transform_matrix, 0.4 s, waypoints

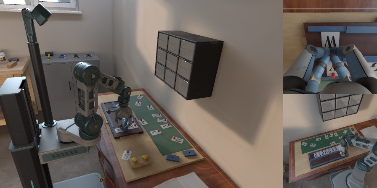R 389 -23 50, 0 -1 -100, 71 70 -1, 6, tips 0 -11 158, 13 0 157, 0 14 157, -12 0 157. Base. Camera 91 -989 775, 36 83 -43, 93 -37 4
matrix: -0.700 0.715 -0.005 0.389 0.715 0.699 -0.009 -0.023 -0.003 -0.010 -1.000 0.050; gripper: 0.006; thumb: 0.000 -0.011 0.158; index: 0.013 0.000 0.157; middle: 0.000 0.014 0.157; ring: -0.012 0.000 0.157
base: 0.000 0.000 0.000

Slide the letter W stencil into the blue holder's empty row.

matrix: -0.700 0.714 -0.003 0.389 0.714 0.700 -0.007 -0.012 -0.003 -0.007 -1.000 0.050; gripper: 0.000; thumb: 0.000 -0.011 0.157; index: 0.012 0.000 0.157; middle: 0.000 0.013 0.157
